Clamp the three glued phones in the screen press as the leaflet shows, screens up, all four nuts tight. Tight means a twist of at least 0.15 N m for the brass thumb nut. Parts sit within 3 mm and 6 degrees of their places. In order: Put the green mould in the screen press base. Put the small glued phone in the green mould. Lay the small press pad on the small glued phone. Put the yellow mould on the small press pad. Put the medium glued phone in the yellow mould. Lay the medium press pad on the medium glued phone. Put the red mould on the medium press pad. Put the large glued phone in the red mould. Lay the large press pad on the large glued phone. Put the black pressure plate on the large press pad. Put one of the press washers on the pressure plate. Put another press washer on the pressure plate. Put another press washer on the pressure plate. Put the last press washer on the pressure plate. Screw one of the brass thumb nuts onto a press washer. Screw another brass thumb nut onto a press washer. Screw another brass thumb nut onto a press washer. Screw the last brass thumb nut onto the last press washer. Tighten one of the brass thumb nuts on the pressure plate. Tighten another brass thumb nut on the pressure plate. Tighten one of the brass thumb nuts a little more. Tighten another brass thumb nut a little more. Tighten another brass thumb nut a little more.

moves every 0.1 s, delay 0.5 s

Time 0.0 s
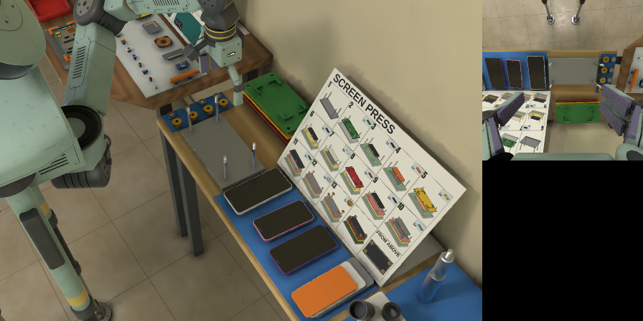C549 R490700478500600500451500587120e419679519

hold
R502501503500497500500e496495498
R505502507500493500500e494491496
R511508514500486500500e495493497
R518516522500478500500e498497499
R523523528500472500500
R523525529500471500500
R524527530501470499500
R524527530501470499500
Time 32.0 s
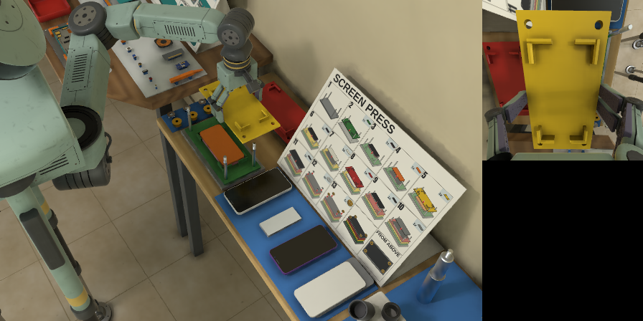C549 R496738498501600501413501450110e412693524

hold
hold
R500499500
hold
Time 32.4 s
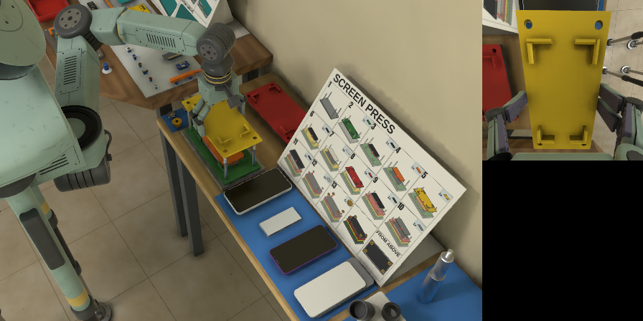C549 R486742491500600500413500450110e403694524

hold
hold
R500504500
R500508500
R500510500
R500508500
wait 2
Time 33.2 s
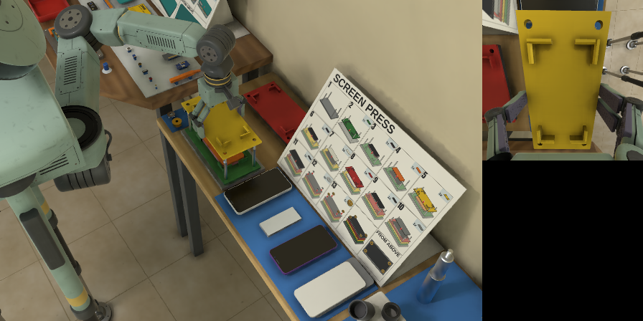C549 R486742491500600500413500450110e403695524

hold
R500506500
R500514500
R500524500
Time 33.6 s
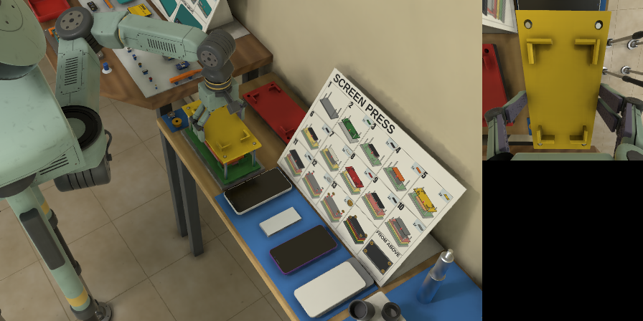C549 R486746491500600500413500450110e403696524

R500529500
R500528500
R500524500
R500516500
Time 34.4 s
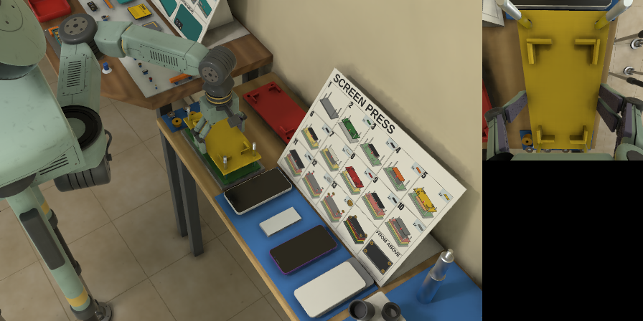C549 R486759491500600500413500450110e403702525

hold
hold
R500490499
R500479498500499500465
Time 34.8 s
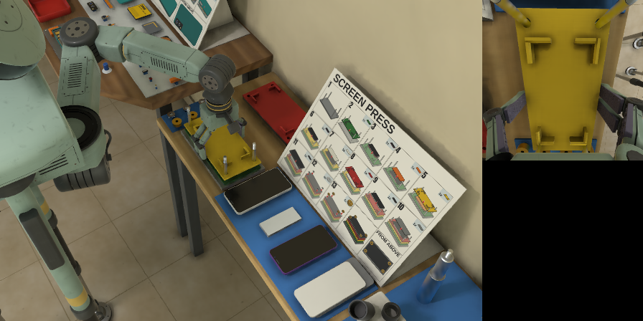C549 R486764491500600500413500450117e403705526

R503464495500497500500
R507454489500494500500
R514452480500488500500
R519457471500483500500
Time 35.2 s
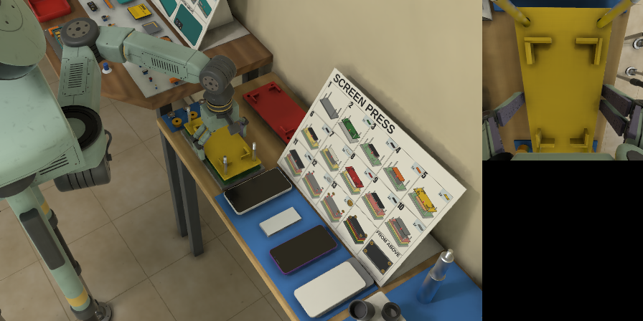C549 R486764491500600500413500450120e403704525

R524467462500479500500
R527476457500476500500
R530486454500474500500e551480489
R531494452500472500500e555490489
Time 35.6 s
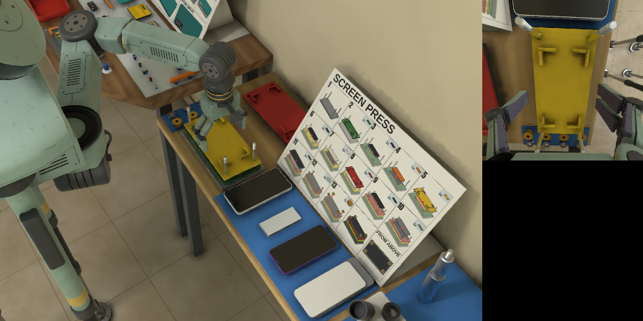C549 R488750488500600500415500447106e405697525

R531502451499472500500e557500488
R530506452499473500500e555502485
R531510451499473499500e556507482
R531514451500473499500e555509479
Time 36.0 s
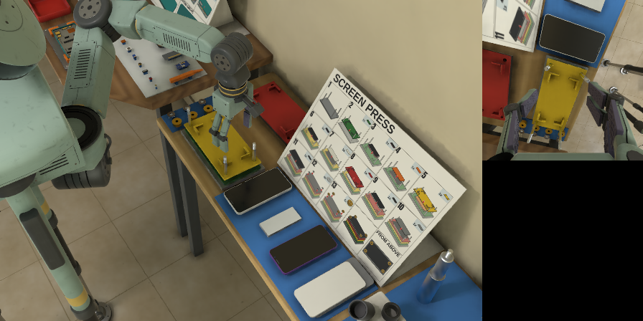C549 R498734471500600501438500422085e426681519

R529517454500474499500e548504475
R528518456500474499500e546508473
R528520455500474499500e546515472
R528523455499475499500e543515470
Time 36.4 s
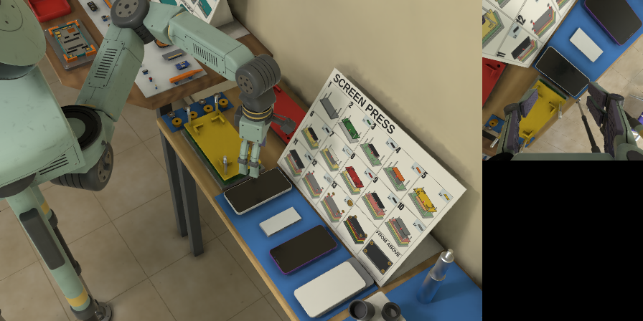C549 R511735451499600500474500403085e450681512

R527526458499476499500
R525528461500477499500
R517525474500485499500
R509519486499492499500
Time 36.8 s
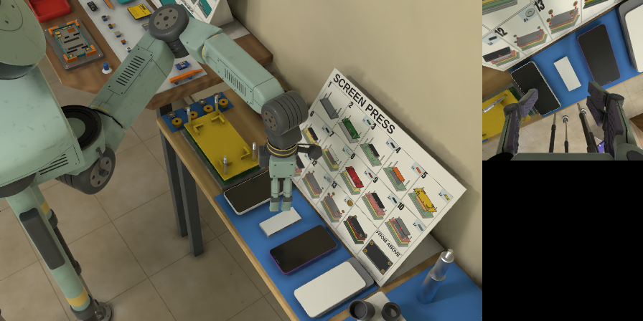C549 R521741433499600501507501400085e465683504

R504510497499497499500
R502504499
R500501500
hold
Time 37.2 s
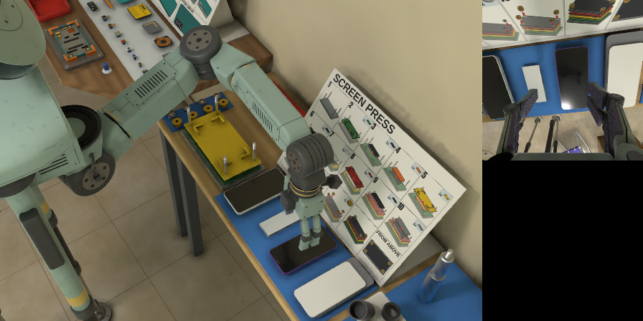C549 R532753413499600501544501410085e484688487

hold
hold
hold
R500509501
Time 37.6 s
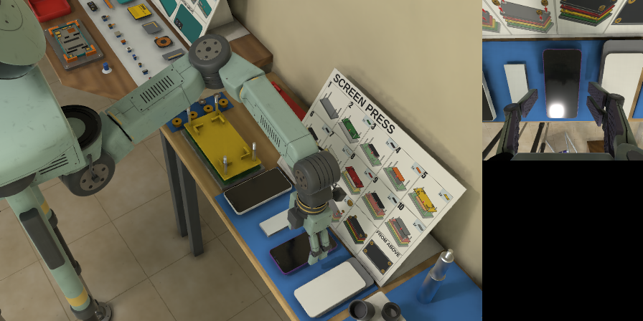C549 R534757411500600500548500412085e485690487

R499517501
R499519501
R500514501
R500508500
hold
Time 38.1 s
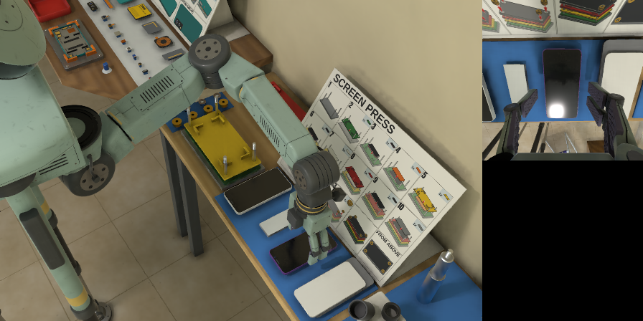C549 R534757411500600500548500412085e484690487

hold
R500500500500500500474
hold
hold
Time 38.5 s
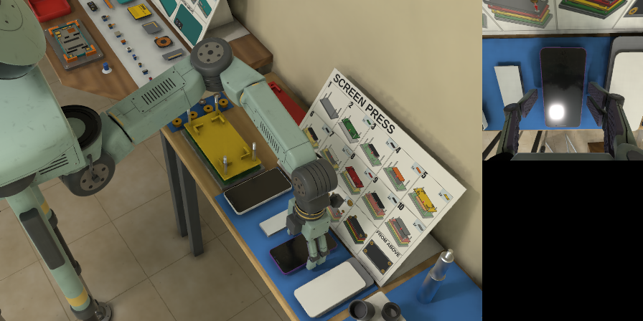C549 R533763412500600500548500412085e485693487

hold
hold
hold
hold
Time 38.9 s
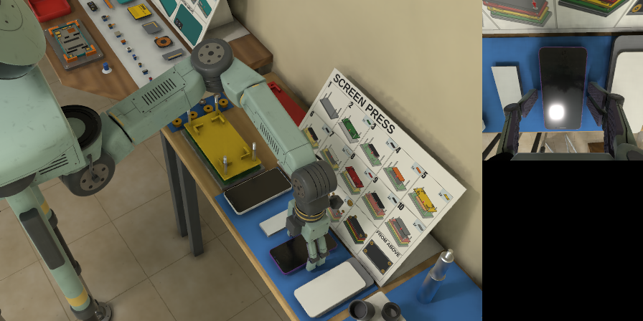C549 R533764412500600500548500412080e485693487

hold
hold
hold
R497493506500503500500
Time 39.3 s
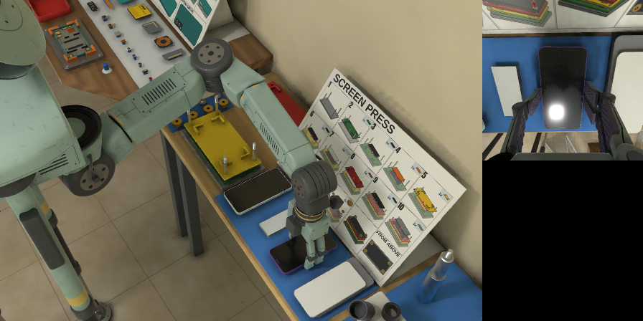C549 R533764412500600500548500412071e485693487

R492485513500507500500
R485474525500513500500
R479468533500519500500
R476466539500522500500
R474467541500523501500
